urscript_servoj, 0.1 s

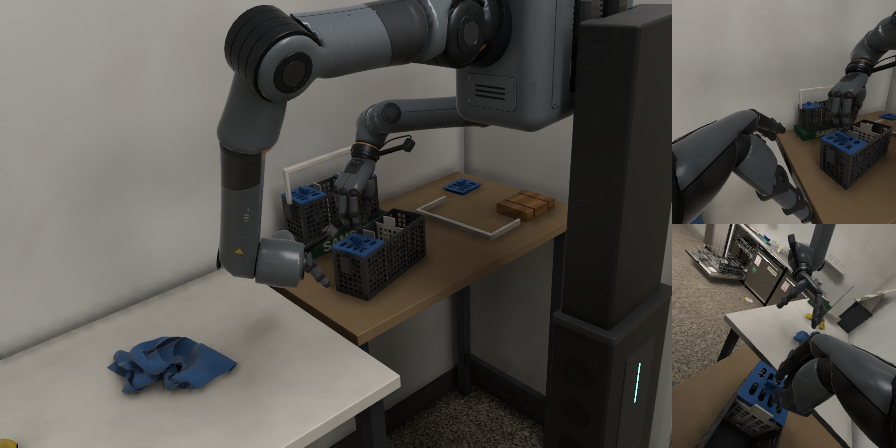R joints 31 16 -59 97 61 -64 -38, 391 142 163, -5 6 -100, -21 98 7, 10, tips 17 32 123, 25 59 125, 6 59 124, -14 43 57. L joints 1 100 -68 101 -130 -46 -126, 313 350 178, 21 -61 -76, -95 6 -31, 96, tips 17 13 122, 29 -106 123, 6 -107 125, -18 -107 121. Torso joints 911. Camera -555 944 741, 71 -56 -42, -65 -76 -10
servoj([0.5467, 0.2812, -1.0281, 1.6917, 1.0612, -1.1141, -0.6595]) # right
rq_move(228) # right
set_thumb([0.017, 0.032, 0.123]) # right
set_index([0.025, 0.059, 0.125]) # right
set_middle([0.006, 0.059, 0.124]) # right
set_ring([-0.014, 0.043, 0.057]) # right
servoj([0.0212, 1.7381, -1.1874, 1.7595, -2.2643, -0.7993, -2.1933]) # left
rq_move(0) # left
set_thumb([0.017, 0.013, 0.122]) # left
set_index([0.029, -0.106, 0.123]) # left
set_middle([0.006, -0.107, 0.125]) # left
set_ring([-0.018, -0.107, 0.121]) # left
set_torso([0.911])

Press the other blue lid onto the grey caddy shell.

servoj([0.4983, 0.3969, -0.9655, 1.7864, 1.0831, -1.1227, -0.6539]) # right
rq_move(156) # right
set_thumb([0.017, 0.019, 0.123]) # right
set_index([0.026, 0.073, 0.125]) # right
set_middle([0.006, 0.074, 0.124]) # right
set_ring([-0.014, 0.042, 0.062]) # right
servoj([0.0215, 1.7391, -1.1871, 1.7623, -2.2629, -0.7966, -2.1950]) # left
